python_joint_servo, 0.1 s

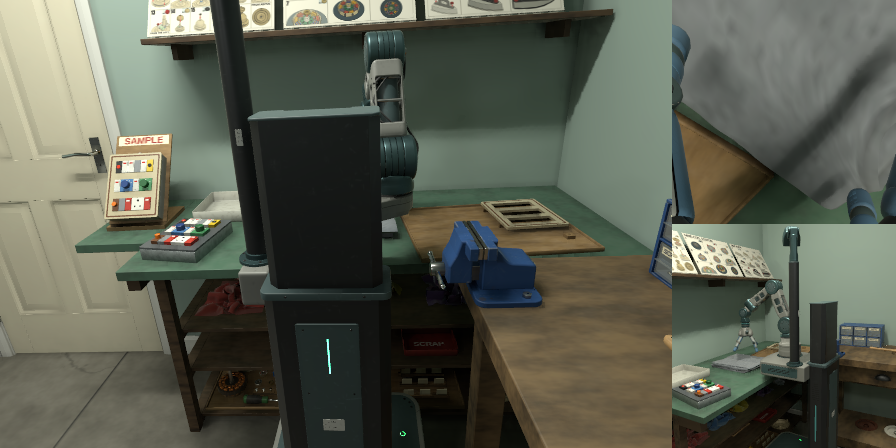R joints 57 -65 14 121 -2 46 10, 472 -87 103, -1 2 -100, 100 -1 -1, 160, tips 0 -94 158, 124 0 138, 0 93 158, -124 0 138. Torso joints 580. Base. Camera -894 -99 539, 92 10 -37, 8 -100 -6
arm.servo_j([0.997, -1.131, 0.236, 2.105, -0.035, 0.805, 0.167])
arm.gripper.move(0.160)
arm.move_thumb(0.000, -0.094, 0.158)
arm.move_index(0.124, 0.000, 0.138)
arm.move_middle(0.000, 0.093, 0.158)
arm.move_ring(-0.124, 0.000, 0.138)
torso.move(0.580)
base.move(0.000, 0.000, 0.000)

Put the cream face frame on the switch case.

arm.servo_j([1.061, -1.028, 0.284, 2.036, -0.023, 0.825, -0.018])
arm.move_index(0.124, 0.000, 0.139)
